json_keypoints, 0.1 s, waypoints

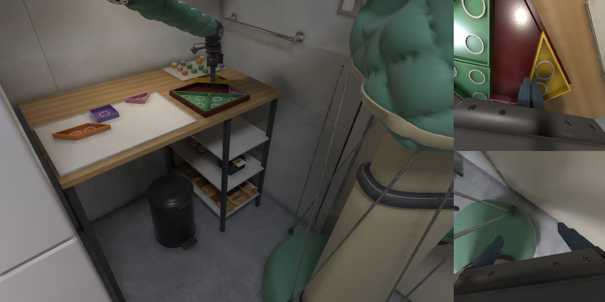R 23 -272 448, 40 -1 -92, -4 -100 -1, 110. L 588 521 905, 0 0 -100, 100 -8 0, 2. Base. Camera -589 511 1405, 79 -5 -62, -3 -100 4
{"right": {"points": [-25.0, -271.3, 558.5, 25.3, -207.1, 449.0, 20.0, -337.0, 447.6]}, "left": {"points": [588.6, 521.1, 1025.4, 599.0, 519.9, 905.3, 577.1, 521.7, 905.4]}, "base": [0.0, 0.0, 0.000]}

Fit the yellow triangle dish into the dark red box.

{"right": {"points": [-25.9, -270.7, 558.4, 24.6, -207.0, 448.8, 19.3, -336.9, 448.0]}, "left": {"points": [588.2, 521.8, 1017.5, 598.3, 520.8, 897.5, 578.4, 522.6, 897.5]}, "base": [0.1, 0.0, 0.000]}
